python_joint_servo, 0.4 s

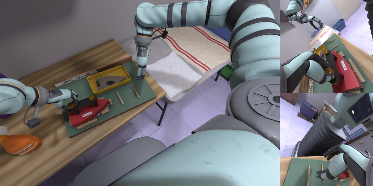R joints 73 67 -79 96 156 -98 -75, 395 -236 179, 0 0 -100, -78 63 0, 44, tips 12 11 105, 18 68 105, 4 68 105. L joints 65 56 -74 114 88 -49 10, 409 75 138, 1 0 -100, -28 96 0, 15, tips 14 -23 104, 18 -49 106, 4 -51 105. Torso joints 307. Base. Camera 87 -35 620, 44 -27 -86, -49 -87 3
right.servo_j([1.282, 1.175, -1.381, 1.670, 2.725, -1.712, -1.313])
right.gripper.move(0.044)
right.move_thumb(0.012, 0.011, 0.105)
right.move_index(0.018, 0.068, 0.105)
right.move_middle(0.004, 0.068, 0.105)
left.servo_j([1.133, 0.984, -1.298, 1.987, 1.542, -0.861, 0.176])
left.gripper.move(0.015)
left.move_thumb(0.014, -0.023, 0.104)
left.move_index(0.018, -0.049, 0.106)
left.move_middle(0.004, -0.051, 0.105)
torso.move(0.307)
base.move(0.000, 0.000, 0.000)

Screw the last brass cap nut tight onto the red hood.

right.servo_j([1.282, 1.174, -1.381, 1.669, 2.726, -1.713, -1.313])
right.gripper.move(0.045)
right.move_index(0.018, 0.069, 0.106)
left.servo_j([1.149, 0.919, -1.268, 1.807, 2.047, -1.037, -0.519])
left.gripper.move(0.001)
left.move_thumb(0.015, -0.041, 0.099)
left.move_index(0.017, -0.038, 0.102)
left.move_middle(0.004, -0.045, 0.102)
